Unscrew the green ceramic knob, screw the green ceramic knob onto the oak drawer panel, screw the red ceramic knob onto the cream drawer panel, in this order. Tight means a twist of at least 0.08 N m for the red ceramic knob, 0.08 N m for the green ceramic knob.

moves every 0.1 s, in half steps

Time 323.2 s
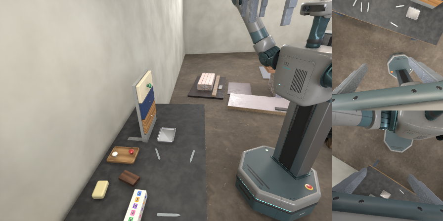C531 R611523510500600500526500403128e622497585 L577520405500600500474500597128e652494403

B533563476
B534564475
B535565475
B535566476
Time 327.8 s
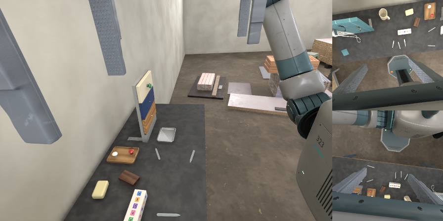C531 R549524374500600494480494402128e591498437 L476520294500600500517500599128e541494258

R468524483473516498500e475534538
R460526481466520495500e470542547
R455528477460524493500e468552553
R449530475456530492500e468558559
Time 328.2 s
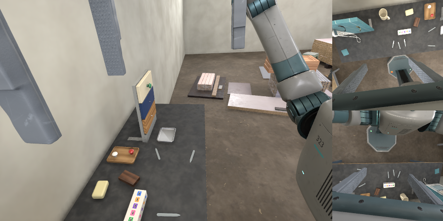C531 R542529370501597474468476408128e587505444 L476520294500600500517500599128e541494258

R443530473451534490500e469566564
R439528474445538487500e472574569
R432524476442542484500e475584572
R426520481438548478500e479592573
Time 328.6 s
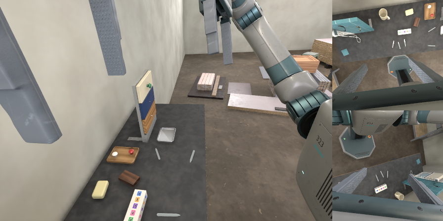C531 R531534366500584446446454429128e582516455 L476520294500600500517500599128e541494258

R420516487435552473500e483600572
R415512498432556470500e491606573
R409510509429558465500e500610571
R402508523426560462500e509614570
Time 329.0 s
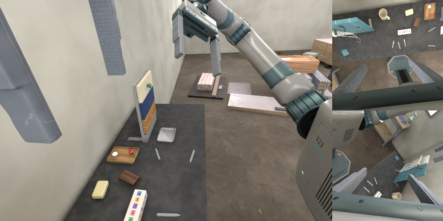C531 R516537366491557419420447472128e581533467 L476520294500600500517500599128e541494258

R397508540426562457500e518616567
R395512559424564455500e527616561
R393518579423566452500e539616557
R395526599424566450500e551612552
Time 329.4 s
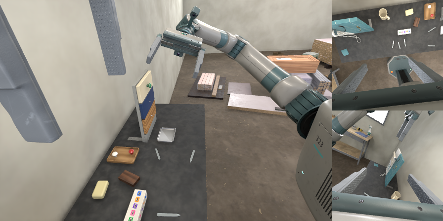C531 R497539377469523408407472525128e585553478 L476520294500600500517500599128e541494258

R399534617424566450500e559608546
R407544634423564452500e564598537
R417556648425564453500e574590532
R429568662426564455500e580580526
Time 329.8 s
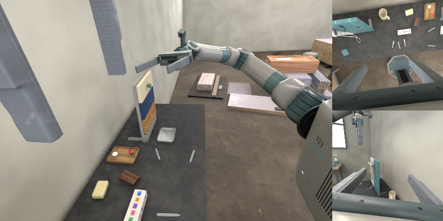C531 R481547400438498421422518560128e596570485 L476520294500600500517500599128e541494258

R444576669427564458500e584572521
R461586674431562461500e584562514
R477590675436560465500
R493594672438558470500
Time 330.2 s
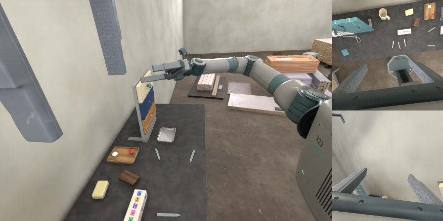C531 R474562430413489452455559567128e611581488 L476520294500600500517500599128e541494258

R510594665443556473500
R523594659449556477500
R534588650454552481500
R541580635459548485500
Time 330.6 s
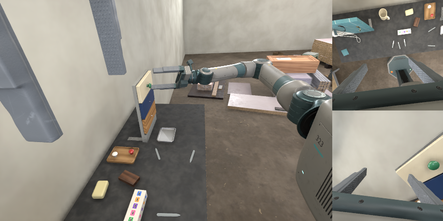C531 R477578457402491484484582554128e625586488 L476520294500600500517500599128e541494258

R546572620464544486500
R549564604470540488500
R547554589474534490500
R542544572479528493500
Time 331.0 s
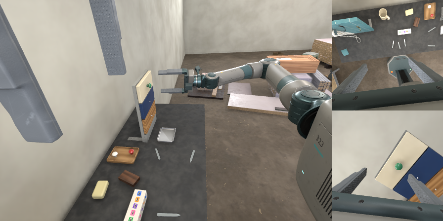C531 R485589475400497508501592540128e634586487 L476520294500600500517500599128e541494258

R537534556485522495500
R528524538489516496500
R518514523494512498500
R509506511
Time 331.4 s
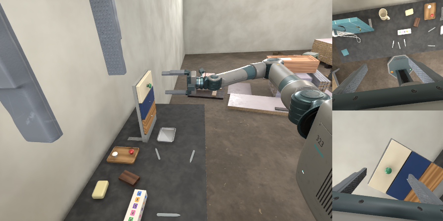C531 R489593481402500517506594534128e639586486 L476520294500600500517500599128e541494258

hold
R503498499
R503496497500500500500
R503496497
hold
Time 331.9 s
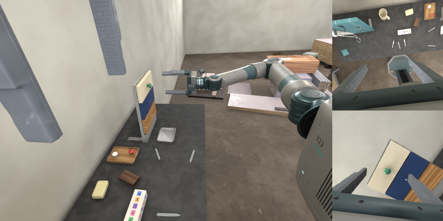C531 R490593482402500518506594534128e639586486 L476520294500600500517500599128e541494258

R482500496500500500460
R450504492500500500460
R423508490500500500460
R413508491500500500460
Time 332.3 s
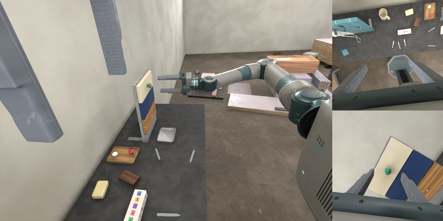C531 R481595481402500518506594534069e632587488 L476520294500600500517500599128e541494258

R422506496500500500460
R437500501500500500486
R453496504
R468496502
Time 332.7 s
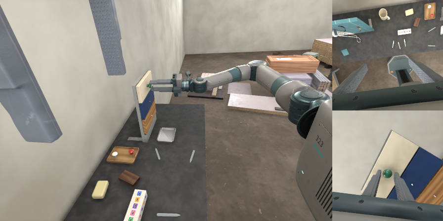C531 R470595482402500518506594534040e620588489 L476520294500600500517500599128e541494258

R479496501
hold
hold
hold
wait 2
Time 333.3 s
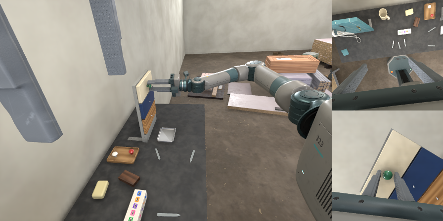C531 R468595482402500518506594534040e617589489 L476520294500600500517500599128e541494258

hold
R504494495
hold
R504494495
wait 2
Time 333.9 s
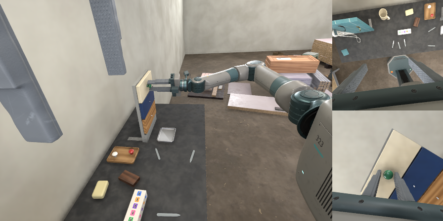C531 R468595482402500518506594534040e617589489 L476520294500600500517500599128e541494258

R501498496500500500460
hold
hold
R501494496
R501494496504500499500
